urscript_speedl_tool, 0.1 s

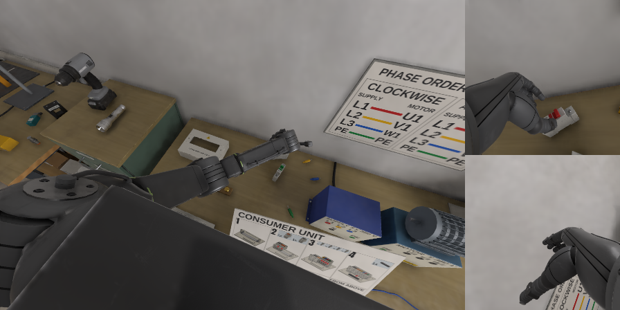R 499 24 154, -16 -8 98, 97 15 17, 81, tips 13 -10 103, 18 89 104, 3 89 105, -11 90 102, -24 88 86. L 227 631 443, 21 98 2, 5 1 -100, 23, tips 13 -15 104, 13 -64 105, 5 -36 63, -8 -33 55, -18 -32 50. Base. Head 22 58. Camera 1516, 0 85 53, 100 0 0

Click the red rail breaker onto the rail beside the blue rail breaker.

speedl(in_tool([0.001, -0.005, -0.001, 0.00, 0.00, 0.00]), a=5) # right
rq_move(0) # right
set_thumb([0.000, 0.000, 0.000]) # right
set_index([0.000, 0.000, 0.000]) # right
set_middle([0.000, 0.000, 0.000]) # right
set_ring([0.000, 0.000, 0.000]) # right
set_little([0.000, 0.000, 0.000]) # right
speedl(in_tool([-0.005, 0.002, -0.004, 0.00, 0.00, 0.00]), a=5) # left
rq_move(182) # left
set_thumb([0.000, 0.000, 0.000]) # left
set_index([0.000, 0.000, 0.000]) # left
set_middle([0.000, 0.000, 0.000]) # left
set_ring([0.000, 0.000, 0.000]) # left
set_little([0.000, 0.000, 0.000]) # left
set_base([0.000, 0.000, 0.00])
set_head([0.00, 0.00])
